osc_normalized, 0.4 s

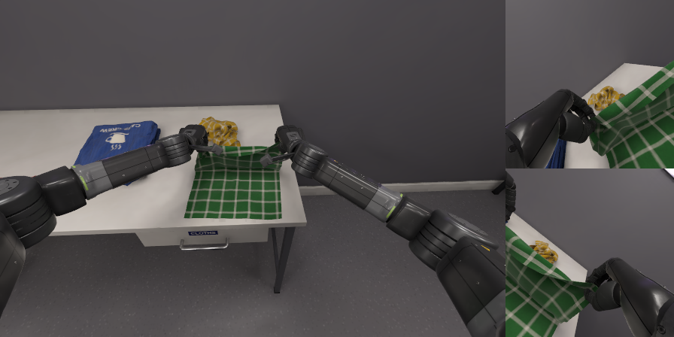R 671 -125 992, 54 6 -84, 84 10 54, 0, tips 15 44 122, 21 55 125, 4 55 124, -13 51 122, -28 53 109. L 693 132 979, 41 -5 -91, -91 10 -41, 0, tips 16 -44 122, 21 -56 125, 4 -54 124, -13 -51 121, -28 -54 109. Base. Head -3 45. Camera 75 -4 1485, 71 -4 -71, -5 -100 0

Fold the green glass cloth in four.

[-0.214, 0.017, -0.060, 0.000, 0.042, -0.023, 1.00, 0.000, 0.000, 0.000, 0.000, 0.000, 0.000, 0.000, 0.000, 0.000, 0.000, 0.000, 0.000, 0.000, 0.000, 0.000, -0.183, 0.011, -0.057, 0.014, 0.109, 0.003, 1.00, 0.000, 0.000, 0.000, 0.000, 0.000, 0.000, 0.000, 0.000, 0.000, 0.000, 0.000, 0.000, 0.000, 0.000, 0.000, 0.000, 0.000, 0.000, 0.000, 0.000]
